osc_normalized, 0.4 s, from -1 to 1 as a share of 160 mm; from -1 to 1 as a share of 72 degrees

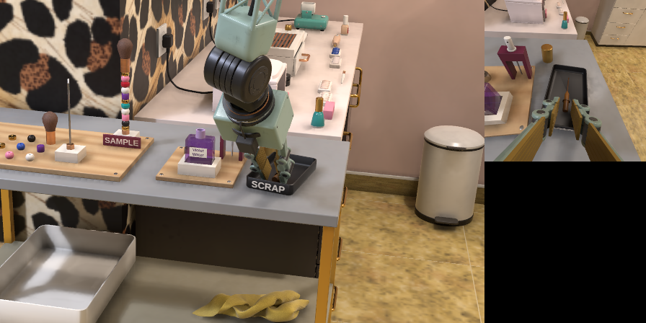R 522 -654 835, -13 -65 -75, -98 20 0, 28. Camera 340 844 1424, 15 -92 -35, -98 -18 4

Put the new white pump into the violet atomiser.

[0.006, -0.012, 0.187, 0.034, -0.004, -0.014, 0.59]
